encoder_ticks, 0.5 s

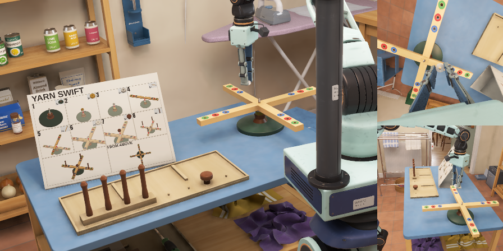R joints 9 51 28 62 -23 72 -30, 660 56 1029, 0 0 -100, -72 69 0, 24. Torso joints 410. Camera -1073 648 1677, 89 -19 -40, -25 -96 -9
2152,2631,2369,2750,1792,2868,1711,24,410

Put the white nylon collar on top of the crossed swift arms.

2159,2753,2345,2585,1777,2896,1634,0,410
